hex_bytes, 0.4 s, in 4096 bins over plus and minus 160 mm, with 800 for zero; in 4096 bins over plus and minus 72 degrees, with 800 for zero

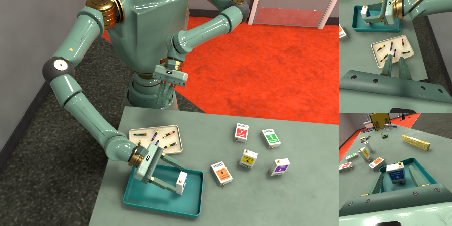R 27 727 368, 88 34 -33, -35 -1 -94, 69. L -19 654 620, -28 74 -61, -91 1 42, 17. Camera 791, 1 75 66, 100 -1 0

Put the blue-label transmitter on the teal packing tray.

90E75C50588668B7AA5ED800800800800800800D7B
